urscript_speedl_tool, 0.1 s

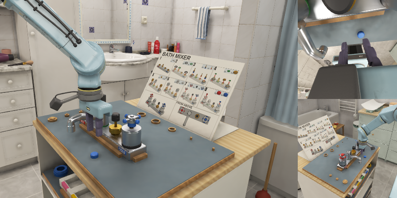R -155 289 616, 0 100 0, 71 0 -71, 34. Base. Camera 1179, 1 30 95, 100 -4 0

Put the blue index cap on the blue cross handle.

speedl(in_tool([-0.044, 0.076, 0.073, 0.01, 0.00, 0.15]), a=5)
rq_move(131)
set_base([0.000, 0.000, 0.00])
